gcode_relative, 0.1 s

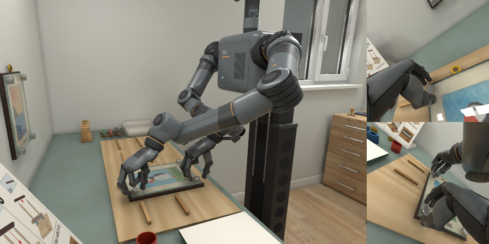R 388 194 47, 2 0 -100, 99 -14 2, 35, tips 17 21 123, 26 72 124, 6 72 124, -13 42 60. L 606 191 45, 2 2 -100, -97 -23 -3, 36, tips 16 -20 123, 26 -73 125, 6 -72 124, -13 -42 60. Base. Camera 734 886 425, -38 -90 -23, -92 39 0

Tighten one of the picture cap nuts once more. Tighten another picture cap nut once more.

T1 G91 G1 X0.5 Y0.0 Z4.6 A0.1 B0.0 C1.1 S37.2
T1 M100 (ring) 0.1 -0.2 2.1
T2 G91 G1 X-0.3 Y0.5 Z5.0 A0.0 B0.0 C0.0 S36.9
T2 M100 (middle) 0.0 1.3 0.0
T2 M100 (ring) 0.1 0.2 2.1
